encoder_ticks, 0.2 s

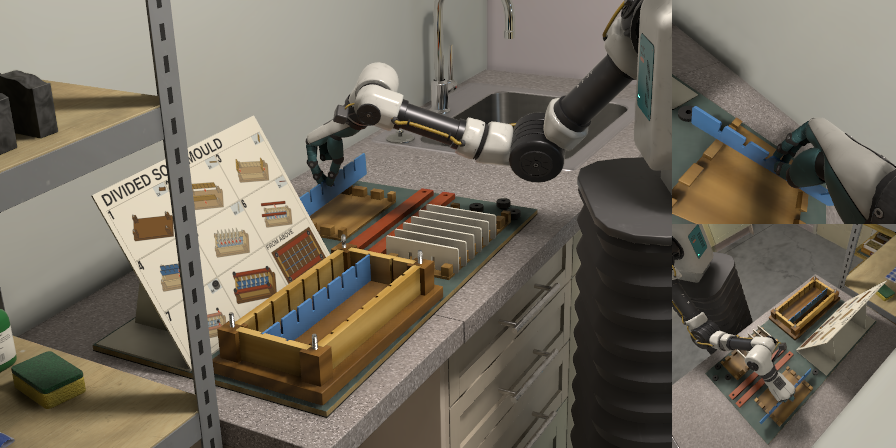R joints 28 24 82 6 -75 24, 570 -443 86, 4 -2 -100, 88 -46 4, 0, tips 15 40 124, 24 54 126, 7 54 125, -10 40 61, -21 40 55. Torso joints 451. Base. Camera 415 1497 815, 7 -92 -39, -100 -5 -6
2369,2316,2984,2121,1198,2316,0,15,40,124,24,54,126,7,54,125,-10,40,61,-21,40,55,451,0,0,2048

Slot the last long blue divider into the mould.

2370,2327,3088,2130,1094,2327,0,17,56,118,22,45,122,6,47,122,-10,40,59,-21,40,54,451,0,0,2048
